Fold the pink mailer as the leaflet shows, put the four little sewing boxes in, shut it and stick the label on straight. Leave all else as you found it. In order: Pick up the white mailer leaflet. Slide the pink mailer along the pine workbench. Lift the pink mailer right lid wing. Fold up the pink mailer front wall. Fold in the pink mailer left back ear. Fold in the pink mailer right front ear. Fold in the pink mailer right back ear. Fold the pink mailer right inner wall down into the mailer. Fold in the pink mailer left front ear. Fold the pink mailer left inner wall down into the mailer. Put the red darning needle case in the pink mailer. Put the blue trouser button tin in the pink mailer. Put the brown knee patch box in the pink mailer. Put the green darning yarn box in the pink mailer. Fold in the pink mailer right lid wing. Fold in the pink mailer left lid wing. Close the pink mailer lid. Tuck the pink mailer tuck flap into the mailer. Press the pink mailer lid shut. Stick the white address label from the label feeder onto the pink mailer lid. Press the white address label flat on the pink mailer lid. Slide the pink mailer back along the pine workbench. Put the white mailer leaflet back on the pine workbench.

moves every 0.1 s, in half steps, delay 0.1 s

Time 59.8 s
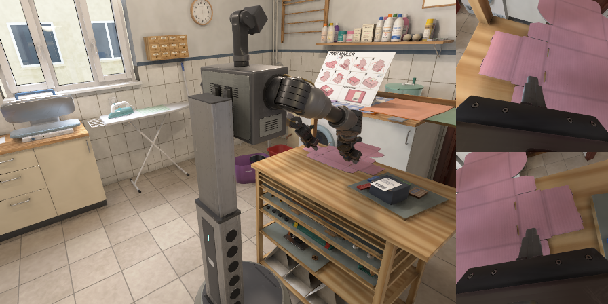C523 R680678600554575539558500419000e628590522 L640678657555574538557500418000e545595634

hold
hold
R501500502
L500500500
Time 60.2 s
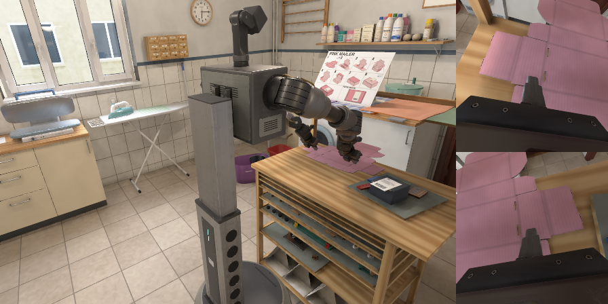C523 R680678600554575539558500418000e628590523 L640678657555574538557500418000e545595634

hold
hold
hold
R491520512500502500500 L509520488
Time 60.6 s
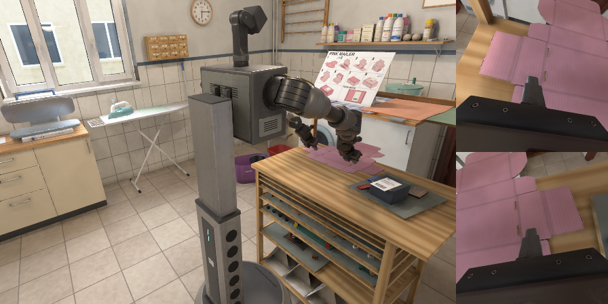C523 R680678601554575539558500418000e628590523 L640678657555574538557500418000e545595634

R483538522 L518538480
R484536519 L514536480
R494520506 L506518494
R500512500 L500510500
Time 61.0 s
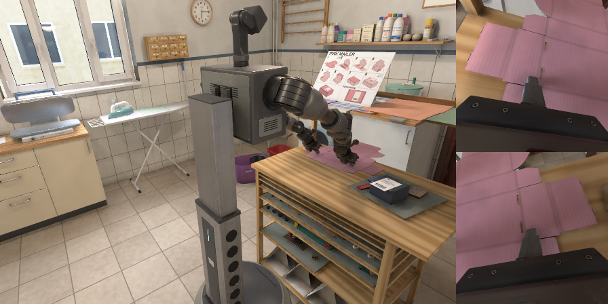C523 R678684604554575538557500418000e620595529 L643684654555574538557500418000e550599624

R497512499 L499510498
R500510500 L497512499
R496510500 L496514498
R481512495498502504500 L481516492496502505500
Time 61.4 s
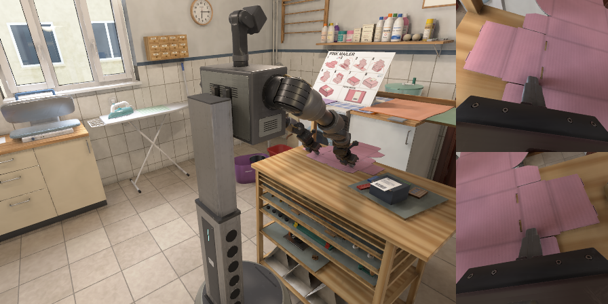C523 R678685604555574538557500418000e617597531 L642685654556573539557500418000e551599621

R462514488495502508500 L462516488493502509500e470496555
R449514484493500509500 L449516484491502512500e462492565
R443514483493500511500 L441516484492502514500
R442514481493500511500e521492480 L441516484492502514500
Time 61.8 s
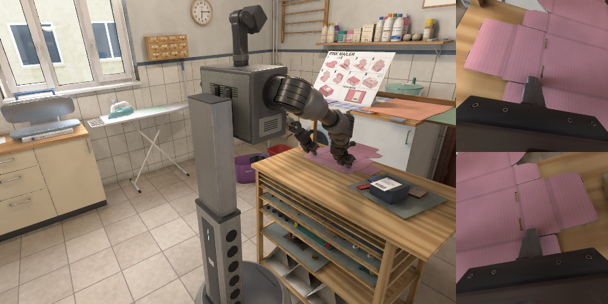C523 R671685601553577536556500417000e623595525 L635685652553577536556500417000e544598633

R442514481491500512500e515494486 L445514486491502512500
R448512482493502511500e512496488 L447514485493504511500
R448512482493502511500 L447514485494504513500
R445512482493500511500 L446514483492502514500
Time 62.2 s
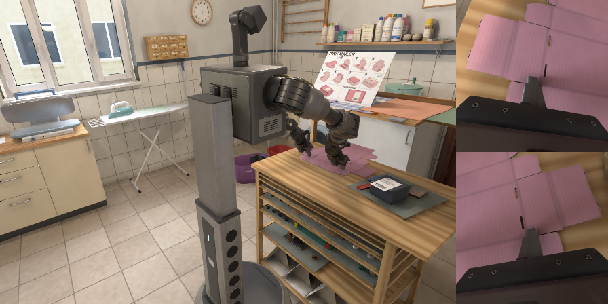C523 R660686598549581532555500416000e626594522 L626685649548582532555500416000e537597641

R447512481491500512500 L444514484491502512500
R447512481493502511500 L445514482493502511500
R447510481493502509500 L446514483494502510500
R448510480493502509500 L446514483e473500521
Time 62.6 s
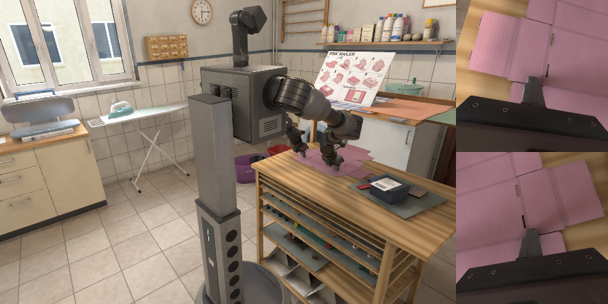C523 R649686594545585528553500415000e627595519 L615685646544585528554500416000e530598647

R448512480493500509500 L448514482495502508500
R447512481495500508500 L448514482493504509500
R447512481495502508500e496510493 L448514482493504509500
R448512482496502509500e495508499 L448514482495502508500
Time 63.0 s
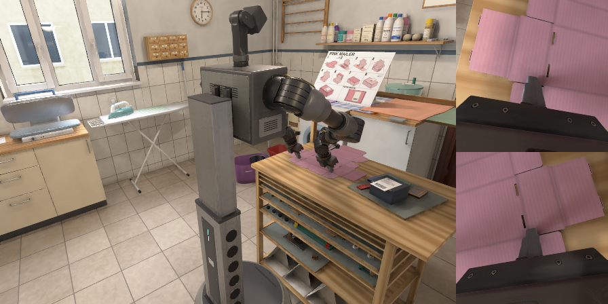C523 R641686591543586526553500415000e627596517 L607685643542587526553500415000e525597651

R448512482496502509500 L445514482496502509500
R448510482495500508500 L446514483494504510500
R447512481493500509500 L447514481
R449512477495500508500 L451514476497502507500
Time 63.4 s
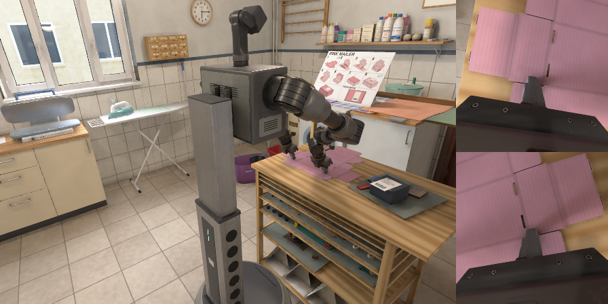C523 R631686588540588524552500415000e626598516 L598685640539589524552500415000e519598654

R452510475 L452512470
R452510470 L454512467498500504500e481508504
R457512467e496514486 L454512467
R456510466498498504500e497516483 L457512467498500504500
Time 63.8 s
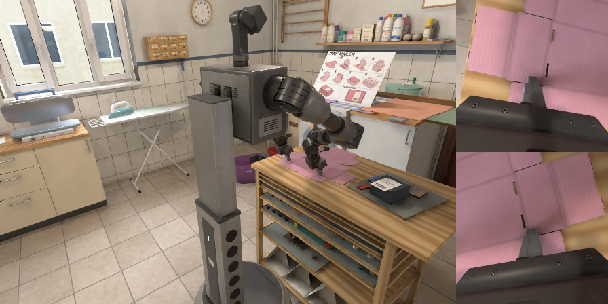C523 R622686582539589524552500414000e626601513 L589685633539589524552500415000e514599655

R454512462e492526475 L457512467498498504500
R457510463e487538466 L456512466
R459510462e481544460 L456512466
R460510464e476546461 L458512465
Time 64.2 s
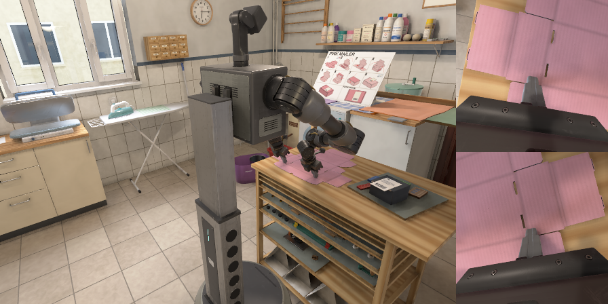C523 R615686576538589524552500415000e624607507 L582685628538589525553500415000e511601655

R460512464498498504500e474546460 L458512465
R460510464e471546459 L459512466
R462510464497498502500e470544462 L460512468496498505500
R474510476e478530476 L471512478
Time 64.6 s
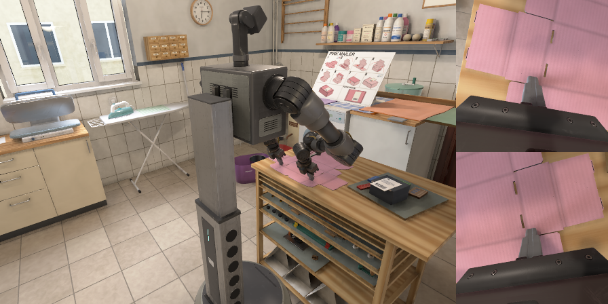C523 R608686570538589524553500415000e618616500 L575685622538589524554500416000e508603655

L485512490
R497510495
hold
hold
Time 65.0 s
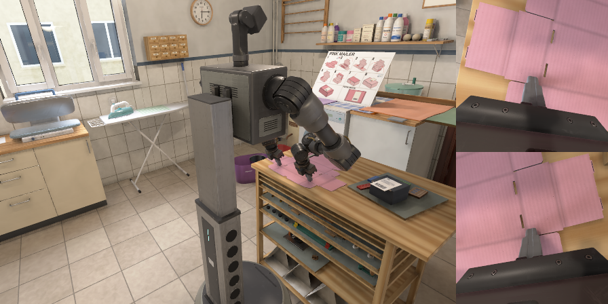C523 R606686569538589524553500415000e616618499 L574686621538589524554500416000e507604654

B496500500
B483500500
B468500500
L482512490499502503500 B456500499
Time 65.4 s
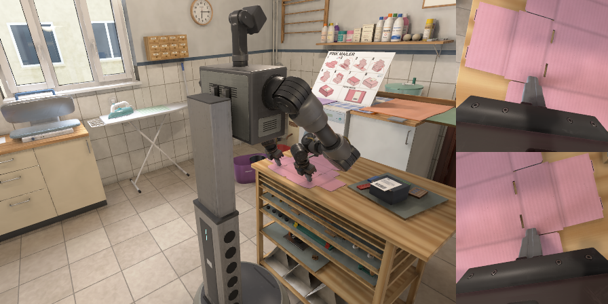C523 R601686565538589524553500415000e611617495 L568685617538589524554500416000e502604651

B453500499
B458500499
B473500500
hold
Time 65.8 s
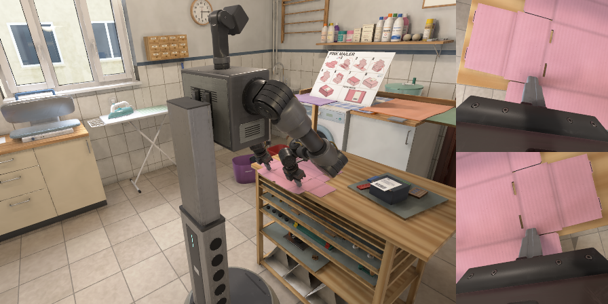C523 R586686554538589524553500415000e598618485 L553685606538589524553500416000e489604641

hold
hold
hold
R504510502500500500500
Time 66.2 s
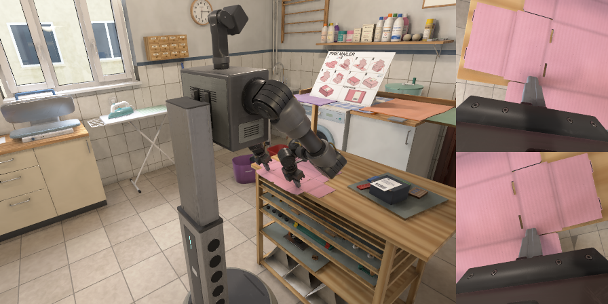C523 R587686555537590524553500415000e597618485 L554686606537590524553500415000e488604641

hold
hold
R524470513507498508514e512498477 L500482481499512503500
R546440526515494514518e533482462 L499466459499522505500
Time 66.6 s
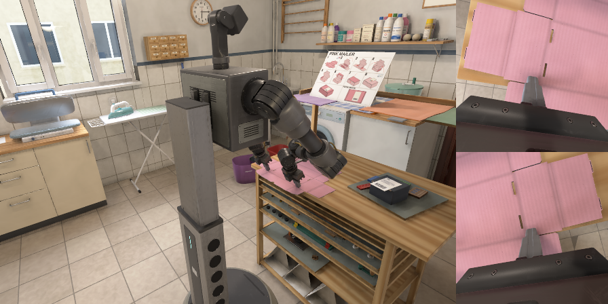C523 R587685555536590525554502416000e598618483 L553685605537590523551500414000e489604641

R567426534521492520500e556458450 L500466442497530507500
R572440534524490521525 L495486438498532508500
R573452536527490521500 L493496437498532508500
R573462540528490523510 L491500438497530507500
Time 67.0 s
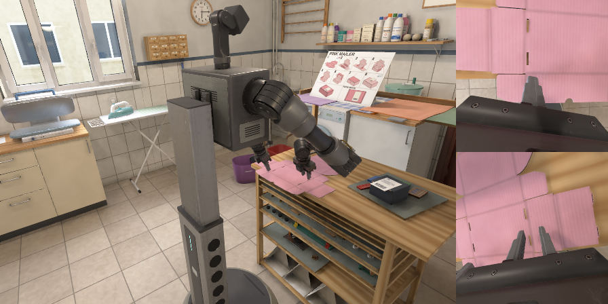C523 R602672562521589541557523421028e608610473 L553681593536592513532501405000e494604639

R573470540528490523500 L492500440497530507500
R578472542528490523511 L493502446497528507500
R577472540529488525500 L497510464499520505500
R576474538529488525510 L502520487
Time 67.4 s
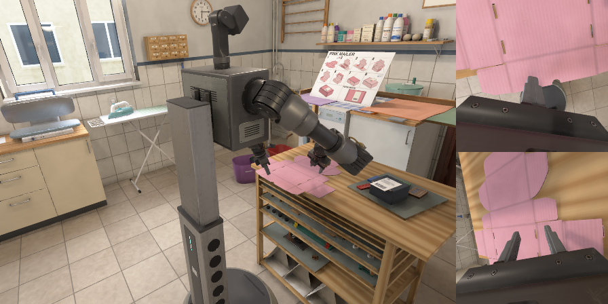C523 R616667570503582557557546432049e613605468 L551681583534594505514501401000e498606635

R574482537528490523500e515480514 L503526501
R575494539527490521511 L502528503
R571510537525492522500 L502526503
R563524532524492521500e503480575 L505522504
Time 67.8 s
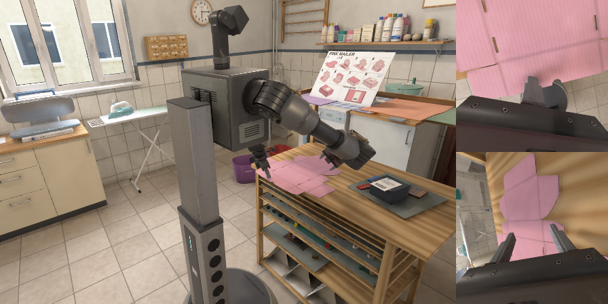C523 R631665578486569571552566446070e615601474 L552687583534594505513500401000e496608635

R547522523518494515500e502476569 L504516502
R525512511 L501510502
hold
hold
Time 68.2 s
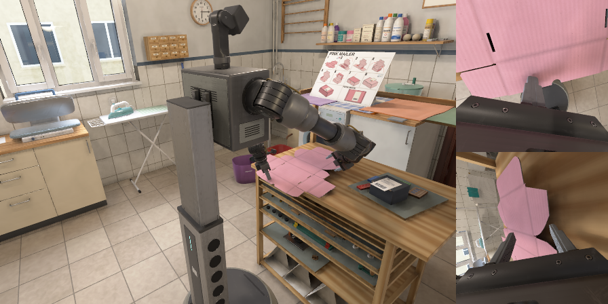C523 R638668581480562576549573453070e615598484 L552689583534594505513500401000e495608634

L500500500
hold
R500500500
R498504504498500501500
